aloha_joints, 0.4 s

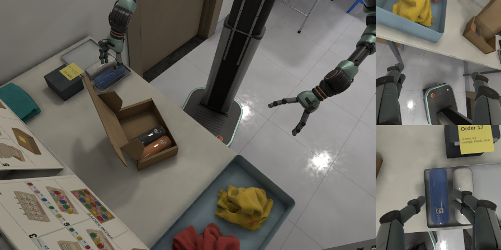R joints -21 43 94 31 -51 119, 393 -491 95, 37 -13 -92, -35 -94 0, 49, tips 0 -33 145, 12 33 146, -12 33 146. L joints -36 52 114 69 -34 84, 374 305 184, 49 -45 -75, -26 -89 37, 126, tips 0 75 146, 12 -74 147, -12 -74 146. Torso joints 912. Base. Camera 1111 64 1080, -51 -9 -86, -38 92 12
[-0.628, 0.910, 1.995, 1.208, -0.596, 1.465, 1.00, 0.000, 0.075, 0.146, 0.012, -0.074, 0.147, -0.012, -0.074, 0.146, -0.370, 0.745, 1.643, 0.533, -0.891, 2.070, 0.39, 0.000, -0.033, 0.145, 0.012, 0.033, 0.146, -0.012, 0.033, 0.146, 0.912, 0.000, 0.000, 0.000]

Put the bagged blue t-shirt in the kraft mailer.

[-0.628, 0.911, 1.996, 1.208, -0.595, 1.465, 1.00, 0.000, 0.075, 0.146, 0.012, -0.073, 0.147, -0.012, -0.073, 0.146, -0.292, 0.643, 1.497, 0.498, -0.841, 1.967, 0.42, 0.000, -0.035, 0.145, 0.012, 0.035, 0.146, -0.012, 0.034, 0.146, 0.912, 0.000, 0.000, 0.000]
